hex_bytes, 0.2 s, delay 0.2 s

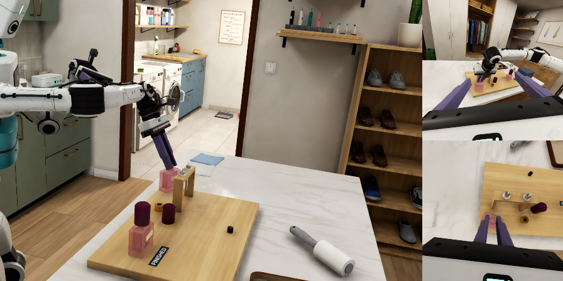R -93 478 1260, 44 88 -16, -32 -1 -95, 20. L -322 279 1405, 68 20 -71, -63 -35 -70, 128. Camera 603, 3 29 96, 100 -9 0

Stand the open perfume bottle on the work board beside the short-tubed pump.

80080280B800800800EBB800800800800800800000
